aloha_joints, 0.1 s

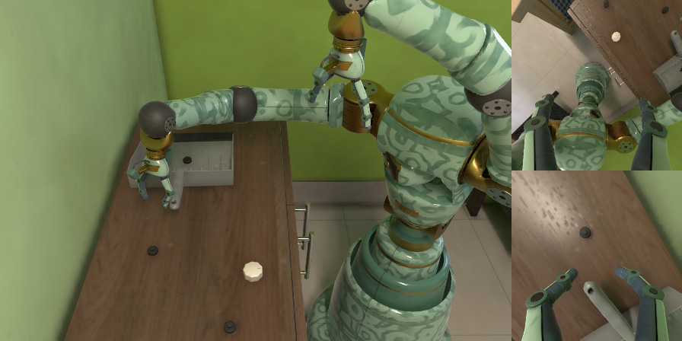R joints 94 55 -61 71 78 -97 89, 520 -337 96, 25 6 -97, 25 -97 0, 38, tips 0 -25 96, 0 24 96. L joints 161 -6 -116 44 -26 115 -41, 356 -42 365, 0 0 -100, 0 -100 0, 83, tips 0 50 96, 0 -49 97. Torso joints 220. Camera 830 263 725, -53 -54 -65, -71 71 -1
[2.811, -0.103, -2.032, 0.759, -0.451, 2.013, -0.707, 1.00, 0.000, 0.050, 0.096, 0.000, -0.049, 0.097, 1.639, 0.954, -1.058, 1.246, 1.365, -1.690, 1.552, 0.46, 0.000, -0.025, 0.096, 0.000, 0.024, 0.096, 0.220]

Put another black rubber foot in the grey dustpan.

[2.812, -0.104, -2.032, 0.759, -0.450, 2.013, -0.706, 1.00, 0.000, 0.050, 0.096, 0.000, -0.049, 0.097, 1.626, 0.832, -1.075, 1.126, 1.308, -1.631, 1.590, 0.46, 0.000, -0.026, 0.096, 0.000, 0.024, 0.096, 0.220]
